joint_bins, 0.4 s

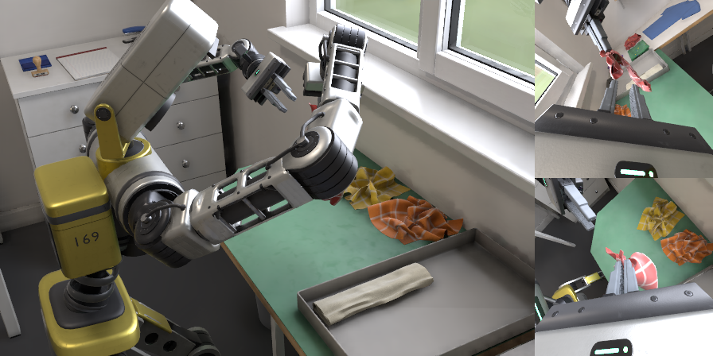R joints 129 36 -99 89 -44 74 -11, 445 -54 345, 11 56 -82, 91 -39 -15, 3. L joints 90 61 -74 105 151 -52 73, 431 90 310, 4 -97 -25, -64 17 -75, 23. Torso joints 302. Base. Camera -151 -1078 875, 35 79 -50, 90 -44 -5

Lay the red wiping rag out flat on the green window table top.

129 127 128 126 129 130 128 14 120 110 145 108 134 113 179 60 126 128 128 128
